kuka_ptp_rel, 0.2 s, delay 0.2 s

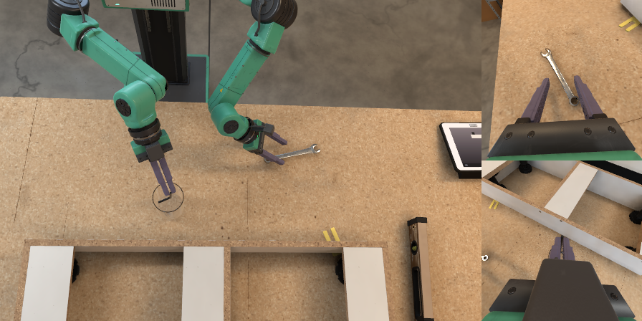R joints 112 -6 -106 48 94 -51 35, 694 95 215, 65 30 -69, 42 -91 0, 4. L joints -60 143 31 98 73 -82 -42, 531 399 30, 13 73 -67, 98 -17 0, 50. Torso joints 775. Camera 968 169 1281, -31 9 -95, 1 100 9

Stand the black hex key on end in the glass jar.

R: PTP_REL {A1 -0.60, A2 0.99, A3 -5.22, A4 4.07, A5 -0.74, A6 4.78, A7 4.49}
R: GRIP(0.4)
L: PTP_REL {A1 -0.50, A2 0.19, A3 -0.03, A4 -0.24, A5 -0.14, A6 0.25, A7 0.29}
